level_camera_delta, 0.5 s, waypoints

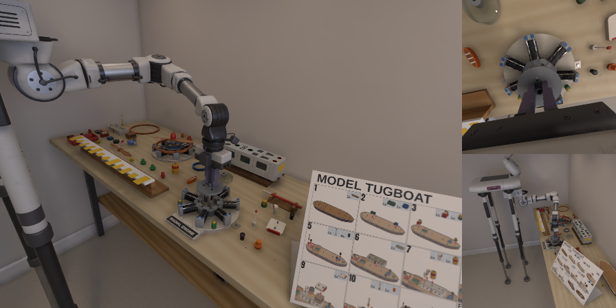R -32 391 626, 0 100 -1, 80 0 -60, 15. Base. Camera 501, 3 41 91, 100 -8 0

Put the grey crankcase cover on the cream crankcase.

R500512500500500500493 B500500500
